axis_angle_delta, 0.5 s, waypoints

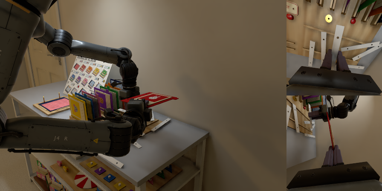R 376 -191 240, 87 50 -3, 0 7 100, 5. L 520 48 93, 2 0 -100, 99 10 2, 19. Base. Camera -175 -736 555, 67 66 -34, 70 -71 -1

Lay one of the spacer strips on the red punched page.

right position: 0.0 0.0 0.0; rotation: 0.21 -0.73 -0.65 0.1; gripper: 0.0
left position: -3.4 2.7 9.4; rotation: -0.05 -0.09 1.00 31.7; gripper: 1.4
